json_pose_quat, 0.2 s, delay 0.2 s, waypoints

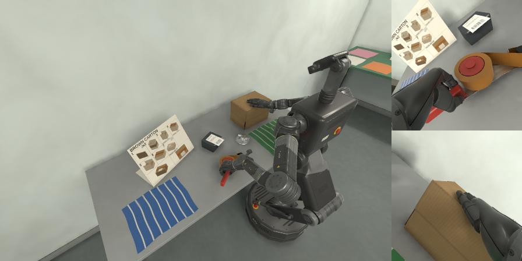R 462 -59 937, 41 15 -90, 86 26 44, 30, tips 56 104 74, 27 144 97, 4 153 102, -18 145 97, -40 123 85. L 160 447 858, 0 0 -100, -92 -39 0, 15, tips 17 -32 124, 18 -64 126, 4 -62 125, -12 -59 121, -27 -57 109. Base. Camera -389 914 1876, 67 -33 -67, -50 -86 -8
{"right": {"position": [0.462, -0.059, 0.937], "rotation": [0.125, 0.579, 0.784, 0.187], "gripper": 0.030, "thumb": [0.056, 0.104, 0.074], "index": [0.027, 0.144, 0.097], "middle": [0.004, 0.153, 0.102], "ring": [-0.018, 0.145, 0.097], "little": [-0.040, 0.123, 0.085]}, "left": {"position": [0.160, 0.447, 0.858], "rotation": [0.002, 0.834, -0.552, 0.000], "gripper": 0.015, "thumb": [0.017, -0.032, 0.124], "index": [0.018, -0.064, 0.126], "middle": [0.004, -0.062, 0.125], "ring": [-0.012, -0.059, 0.121], "little": [-0.027, -0.057, 0.109]}, "base": [0.000, 0.000, 0.000]}

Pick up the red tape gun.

{"right": {"position": [0.461, -0.058, 0.931], "rotation": [0.112, 0.580, 0.787, 0.177], "gripper": 0.026, "index": [0.027, 0.141, 0.100], "middle": [0.005, 0.148, 0.107], "ring": [-0.018, 0.143, 0.099], "little": [-0.040, 0.122, 0.086]}, "left": {"position": [0.174, 0.446, 0.874], "rotation": [0.001, 0.834, -0.552, 0.003], "gripper": 0.000, "thumb": [0.017, -0.063, 0.110], "index": [0.020, -0.041, 0.117], "middle": [0.005, -0.052, 0.121], "ring": [-0.012, -0.056, 0.120], "little": [-0.028, -0.057, 0.109]}}
